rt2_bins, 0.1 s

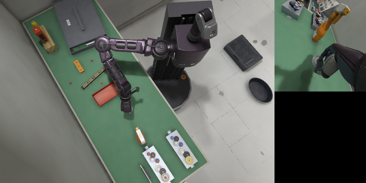R 334 -361 932, 0 -1 -100, 100 2 0, 4, tips 15 27 90, 15 49 91, 5 37 56, -8 35 50, -18 34 45. Base. Camera 558 -317 2234, -25 1 -97, 6 100 0

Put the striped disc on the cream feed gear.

0 137 145 130 129 128 138 254 128 128 128 128 128 128 128 128 128 128 128 128 128 128 128 128 128 128
